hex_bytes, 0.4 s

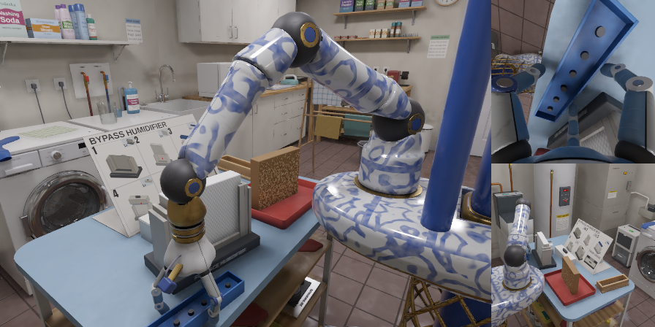R -102 446 455, 1 100 0, -73 1 68, 94, tips 0 -55 147, 47 27 147, -48 28 147. Base. Camera 1294, 0 34 94, 100 1 0

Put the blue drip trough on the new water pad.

8037FF82F8008008006298008748007AB7CC8008617C6802800800800
